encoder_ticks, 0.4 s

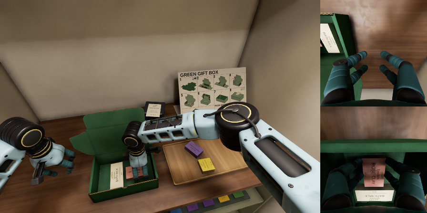R joints 86 10 -112 76 91 -67 -113, 482 -9 848, 0 0 -100, -100 -1 0, 47, tips 18 -31 131, 19 32 131, -19 32 131, -19 -31 131. L joints 34 42 -29 109 50 -107 -55, 491 256 951, 17 0 -99, 0 100 0, 28, tips 19 22 131, 19 -22 131, -19 -22 131, -19 22 131. Torso joints 730. Base. Head -13 38. Camera 138 -18 1443, 77 -17 -61, -22 -98 0
3021,2159,779,2914,3079,1282,760,47,18,-31,131,19,32,131,-19,32,131,-19,-31,131,2440,2523,1722,3286,2613,833,1427,28,19,22,131,19,-22,131,-19,-22,131,-19,22,131,730,0,0,2048,1904,2477

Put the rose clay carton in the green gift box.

3020,2158,779,2911,3079,1282,758,70,18,-47,131,19,48,131,-19,48,131,-19,-47,131,2440,2523,1722,3286,2613,834,1427,28,19,22,131,19,-22,132,-19,-21,131,-19,22,131,730,0,0,2048,1905,2478
